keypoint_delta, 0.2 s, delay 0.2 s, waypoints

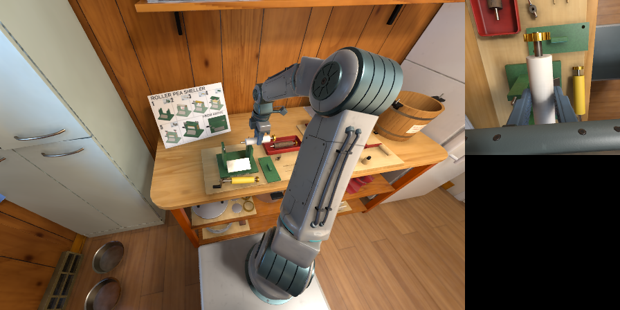R 115 520 563, 0 100 1, 21 1 -98, 31. Base. Camera 721, 0 74 67, 100 0 0

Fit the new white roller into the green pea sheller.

R443497505505499470493499531 B500500500
